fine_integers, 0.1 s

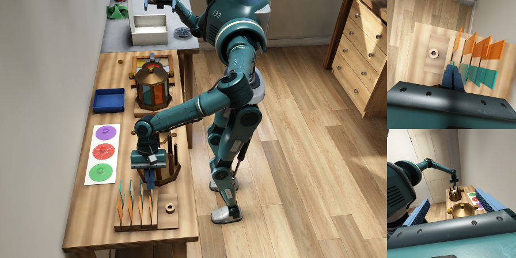R 347 -159 388, 3 100 -7, 100 -3 8, 110. L 385 594 113, 0 38 -92, 100 0 0, 2. Base. Camera 286 1304 1033, -4 -73 -69, -100 6 0
34700,-15948,38752,-12461,-13039,-12509,11000,38526,59420,11252,-20079,-20089,-4015,182,0,0,0

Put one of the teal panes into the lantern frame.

34692,-15952,38757,-12460,-13040,-12511,11000,38551,59477,14437,-20272,-19926,-4065,395,-16,15,0
